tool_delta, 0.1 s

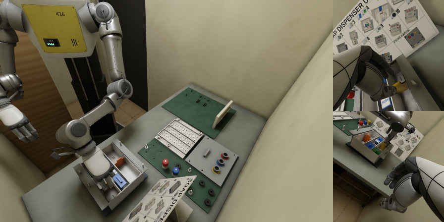R -567 575 436, 7 100 -5, 78 -9 -62, 33, tips 14 26 135, 25 75 135, 6 76 135, -11 76 131. L -209 629 263, 6 100 1, -75 4 66, 27, tips 15 -29 134, 26 -72 136, 7 -72 135, -11 -45 66. Base. Camera 752, 4 67 74, 100 -6 0

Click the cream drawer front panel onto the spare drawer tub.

R500500500500500500501t500500500i500500500m500500500r500500500 L476494467500500500503t499501500i499498500m500498500r500501504 B500500500
